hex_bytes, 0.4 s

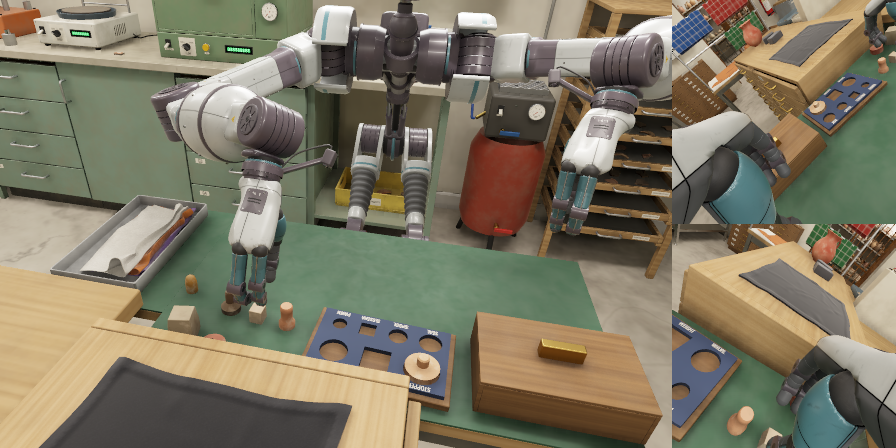R -105 494 605, 0 100 0, -25 0 -97, 38, tips 21 29 153, 30 87 154, 6 87 155. L 391 388 678, 1 100 0, 47 0 88, 49, tips 21 -23 153, 30 -93 155, 6 -93 155. Camera 576, 1 53 85, 100 -3 0

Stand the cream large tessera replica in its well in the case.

79A7F68AF80D7F880BAE88008008008008008008008008008017FF800800800800954800800800800800800800800800
